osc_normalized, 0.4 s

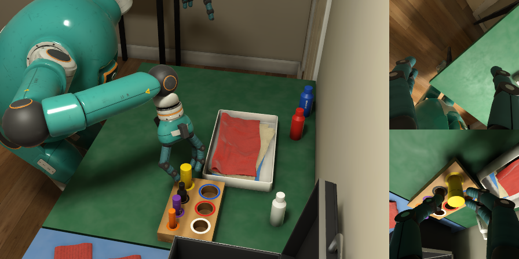R 486 -372 85, 25 -18 -95, 62 78 2, 40, tips 0 -29 146, 12 29 146, -12 28 147. L 382 306 203, 8 0 -100, 71 -71 6, 126, tips 0 75 145, 12 -74 146, -12 -74 146. Base. Camera 677 -1164 847, -16 77 -62, 98 21 0

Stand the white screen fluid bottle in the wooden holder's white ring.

[-0.002, 0.006, 0.168, 0.001, 0.000, 0.012, 0.36, 0.000, 0.000, 0.000, 0.000, 0.000, 0.000, 0.000, 0.000, 0.000, 0.000, 0.000, 0.000, 0.000, 0.000, 0.000, -1.00, 0.000, 0.000, 0.000, 0.000, 0.000, 0.000, 0.000, 0.000, 0.000, 0.000, 0.000, 0.000]
